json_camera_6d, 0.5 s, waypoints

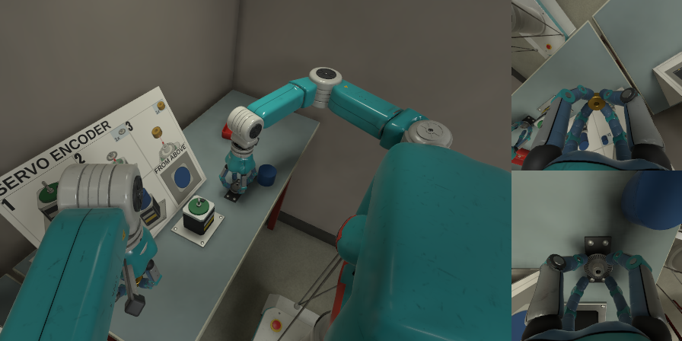R -55 38 834, -14 71 69, 33 69 -64, 40, tips 0 -26 123, 26 0 123, 0 27 124, -27 0 123. L -198 177 457, -14 71 69, -30 64 -71, 16, tips 0 14 122, 15 0 122, 0 -15 122, -15 0 122. Base. Camera 644, 14 -71 -69
{"right": {"position": [-0.055, 0.038, 0.834], "rotation": [0.934, -0.136, 0.330, 0.328, 0.691, -0.644], "gripper": 0.040, "thumb": [0.000, -0.026, 0.123], "index": [0.026, 0.000, 0.123], "middle": [0.000, 0.027, 0.124], "ring": [-0.027, 0.000, 0.123]}, "left": {"position": [-0.198, 0.177, 0.457], "rotation": [0.943, 0.310, -0.122, -0.301, 0.636, -0.711], "gripper": 0.016, "thumb": [0.000, 0.014, 0.122], "index": [0.015, 0.000, 0.122], "middle": [0.000, -0.015, 0.122], "ring": [-0.015, 0.000, 0.122]}, "base": [0.000, 0.000, 0.000]}

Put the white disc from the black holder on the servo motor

{"right": {"position": [-0.055, 0.038, 0.834], "rotation": [0.934, -0.136, 0.331, 0.328, 0.691, -0.644], "gripper": 0.027, "thumb": [0.000, -0.021, 0.123], "index": [0.021, 0.000, 0.123], "middle": [0.000, 0.019, 0.123], "ring": [-0.021, 0.000, 0.123]}, "left": {"position": [-0.198, 0.177, 0.457], "rotation": [0.943, 0.310, -0.122, -0.301, 0.636, -0.711], "gripper": 0.001, "thumb": [0.000, -0.019, 0.094], "index": [-0.028, -0.001, 0.073], "middle": [-0.001, 0.029, 0.070], "ring": [0.029, -0.001, 0.070]}, "base": [0.000, 0.000, 0.000]}
